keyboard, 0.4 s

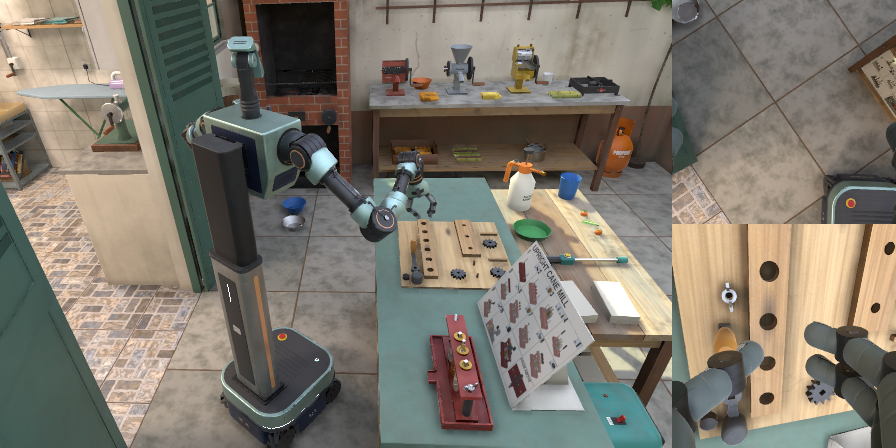R 305 925 1522, 28 96 0, 96 -28 2, 26, tips 0 -22 146, 12 21 147, -12 21 147. L -359 846 2195, 29 90 33, 76 0 -65, 126, tips 0 75 145, 12 -74 147, -12 -74 147. Base. Camera 1100, -2 53 85, 100 4 0

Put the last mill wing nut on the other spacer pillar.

R> a3 f69 w6
